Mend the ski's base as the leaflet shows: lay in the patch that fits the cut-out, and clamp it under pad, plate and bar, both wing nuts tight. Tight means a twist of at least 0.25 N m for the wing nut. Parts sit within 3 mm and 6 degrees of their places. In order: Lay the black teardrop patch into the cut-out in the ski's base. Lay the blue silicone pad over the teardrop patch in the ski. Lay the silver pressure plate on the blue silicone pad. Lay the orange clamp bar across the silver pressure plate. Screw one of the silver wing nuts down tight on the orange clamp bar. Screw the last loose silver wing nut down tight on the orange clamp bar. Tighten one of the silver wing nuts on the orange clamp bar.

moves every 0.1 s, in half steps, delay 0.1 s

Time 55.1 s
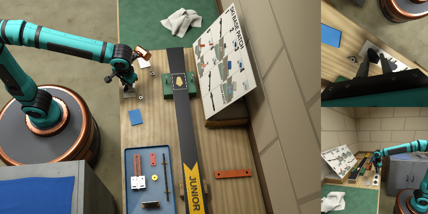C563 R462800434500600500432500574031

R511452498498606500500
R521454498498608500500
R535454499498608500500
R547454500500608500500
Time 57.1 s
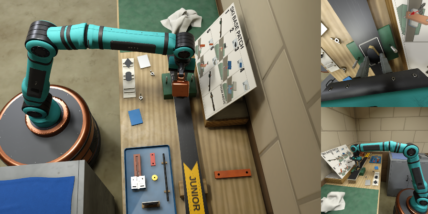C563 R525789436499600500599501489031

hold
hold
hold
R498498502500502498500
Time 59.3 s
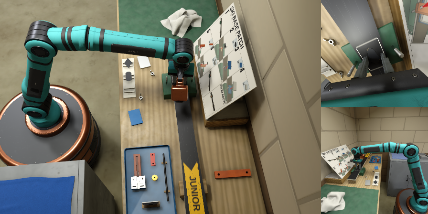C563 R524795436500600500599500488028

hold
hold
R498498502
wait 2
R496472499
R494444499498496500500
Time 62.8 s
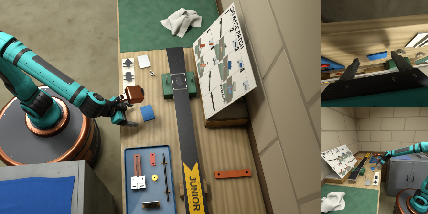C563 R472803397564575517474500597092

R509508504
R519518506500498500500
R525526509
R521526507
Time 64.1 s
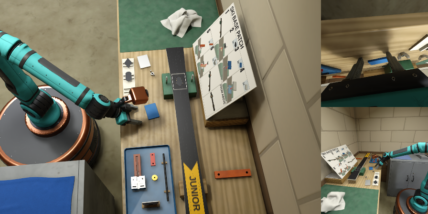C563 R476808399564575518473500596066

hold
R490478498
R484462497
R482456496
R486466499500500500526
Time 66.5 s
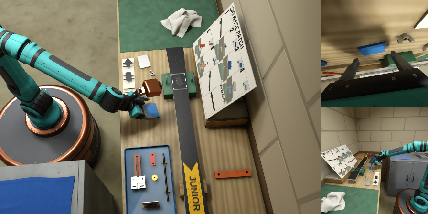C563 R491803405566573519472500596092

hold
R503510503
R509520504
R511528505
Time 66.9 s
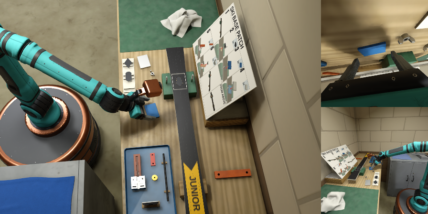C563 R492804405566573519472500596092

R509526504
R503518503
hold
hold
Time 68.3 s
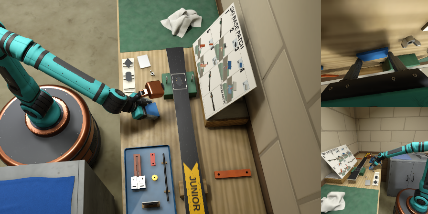C563 R494804406566573519472500596075

R549372549500510498500
R567378568500512500500
R582394583500514500500
R594412594500516498500
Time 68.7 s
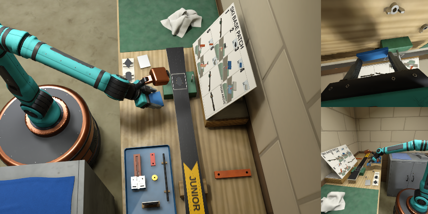C563 R501785413566573516477500597075

R601434600500518498500
R601458602500520498500
R591498591498518498500
R574534575498514498500
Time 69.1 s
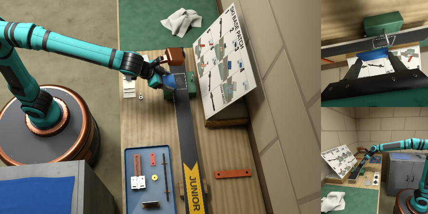C563 R517776429567574509487500599075

R546560551
R525566528500504498500
R508554512
R501536504
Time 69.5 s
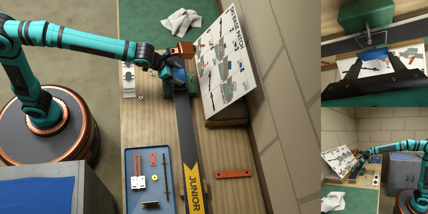C563 R525784437568573505492501600075

R498516502
hold
hold
hold
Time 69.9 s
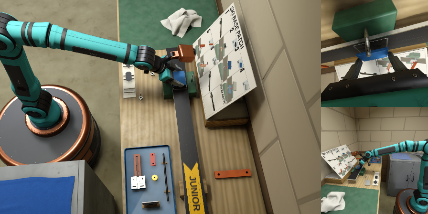C563 R525788437568573505492500600075

hold
R498512500
R498524500
R498530500
R498524500500500500514
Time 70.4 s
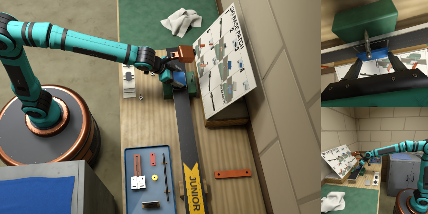C563 R525790437568573505492500600075

R496512501500500500513
hold
R496500501
hold
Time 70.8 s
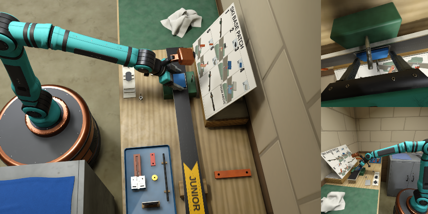C563 R525793437568573505492500600088

R498498500
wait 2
R496472501
R493444505
R479404514500498498500
R461384528500496498504
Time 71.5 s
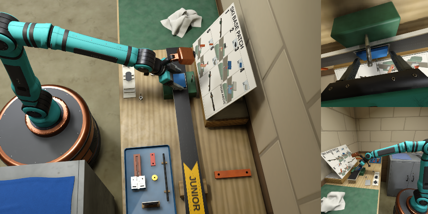C563 R525789437568573505492500600088

R429394552500492500500
R402426573500490502500
R384472589500488502500
R375510594500486502500
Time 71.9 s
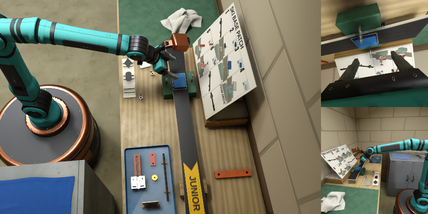C563 R515774445568573508488500599092

R375540595500486502500
R377558594502486502500
R384570591502486502500
R393578587502488502500
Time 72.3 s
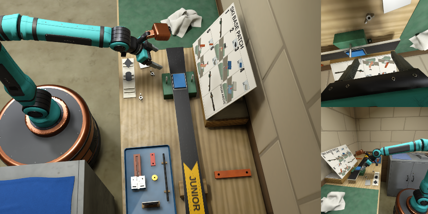C563 R493782462566574513480501598092

R409584580500488502500
R427586570500490502500
R454584551
R478576536
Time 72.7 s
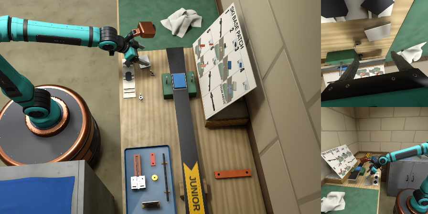C563 R482793472565574516475501597092

R493558521502496500500
R500538510502498500500
hold
hold
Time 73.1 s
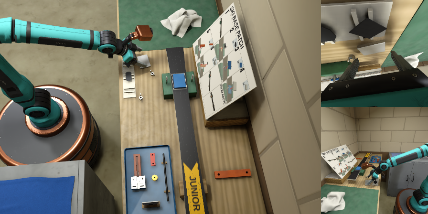C563 R480803476565574518474500596092

R500500500
hold
hold
hold
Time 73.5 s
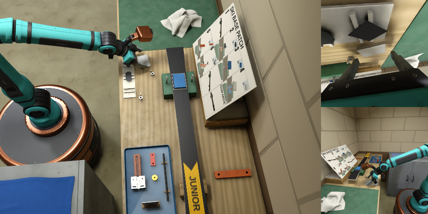C563 R481803476565574518474500596092

R502508500
R506518499500498500500
R508526500
R506526499
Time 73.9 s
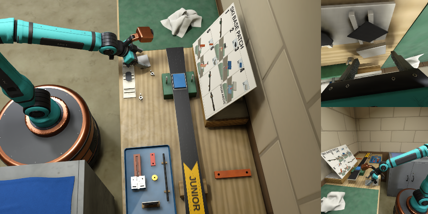C563 R482806476564574518473500596092

R502518498
hold
hold
R498498500500500500474
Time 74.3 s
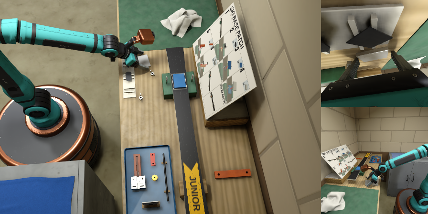C563 R482808476564574518473500596092

hold
hold
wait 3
R500474498
R503446497
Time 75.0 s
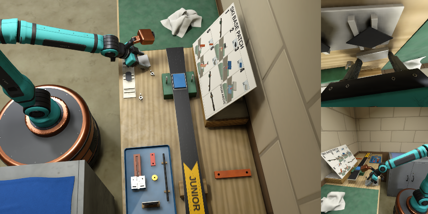C563 R482808476564574518473500596075

R510408490500502500500
R519380480
R537370463500506500500
R557372447500508498500
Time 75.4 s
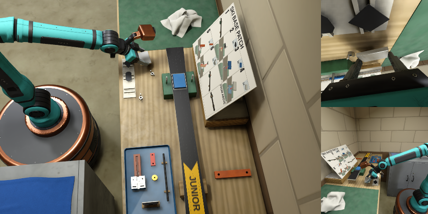C563 R484795474564575518473500596075

R577392429500512498500
R593416414500512498500
R603442404498514498500
R610464397498516500500
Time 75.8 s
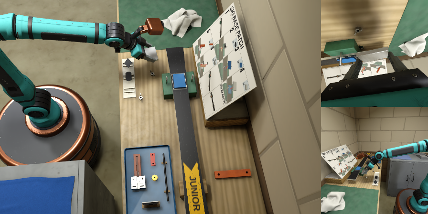C563 R498778462565574514480499598075

R613482394498516500500
R613496394498516500500
R603514402498514498500
R588530417498512498500
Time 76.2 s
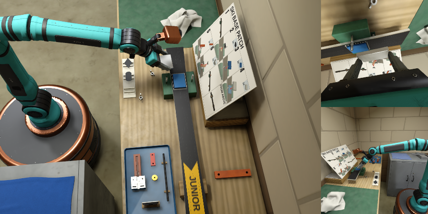C563 R516776445566575508488500599075

R562544440498510498500
R539550461
R519542480
R506528491
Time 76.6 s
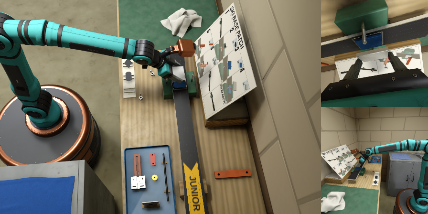C563 R525783438567574505492500600075

R498514498
hold
hold
hold
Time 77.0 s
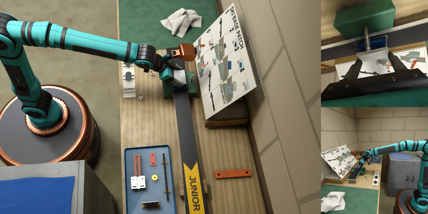C563 R525786437567574505492501600075

hold
R498510500
R498524502
R496530501
R496524501502500500514
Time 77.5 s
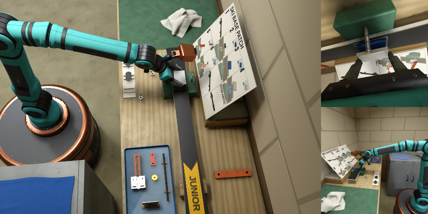C563 R526788437567574505492501600075

R496512501500500500513
hold
R498500500
hold
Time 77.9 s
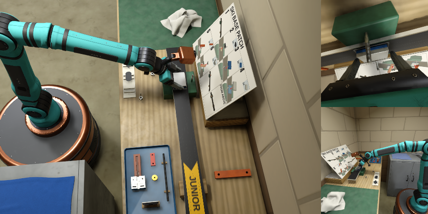C563 R525791437567574505492500600088

hold
R502474492
R507450479
R520434445502500502500
R532432409501500504460
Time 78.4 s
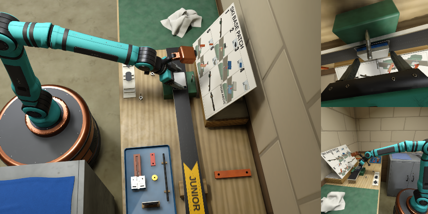C563 R526787436567574505492501600088

R547448377501500506460
R555464361498500508460
R556482355498500508479
R557492351498500508500
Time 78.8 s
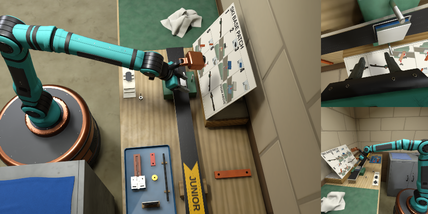C563 R534780418564577505492500600047

R556500348498502508500
R558504349498502508500
R558506349498502508500
R558506349498502508500
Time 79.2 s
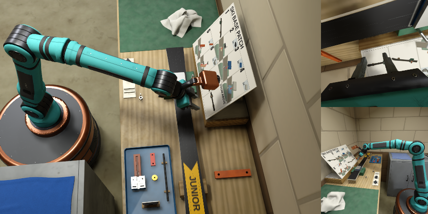C563 R544780391560580505492500600046

R558504349498502508500
R558504349500500508500
R557506351499500506500
R560510349499500506500
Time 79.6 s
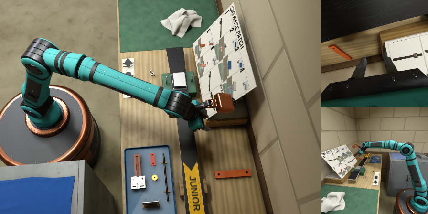C563 R553781370556583504492500600046

R561516354499502506500
R562524358498502508500
R561538370
R560548386499500506500
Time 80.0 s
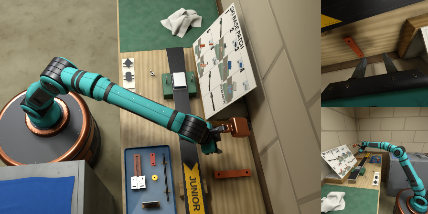C563 R563784348553585504493500600046

R559562408499500504500
R556572430499500504500
R547576455
R537570473
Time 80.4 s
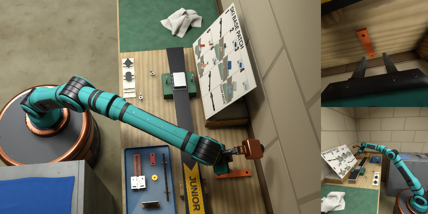C563 R573794333550586504493500600046

R523552489
R513532497
hold
hold
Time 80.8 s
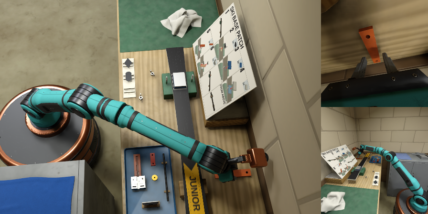C563 R577803331550587503493500600046

hold
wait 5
R504506501
R510518500
R512526501
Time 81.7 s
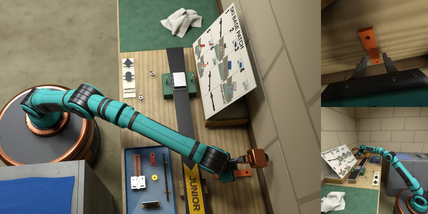C563 R577804331550587503493500600046

R510526500
hold
R500506500
hold
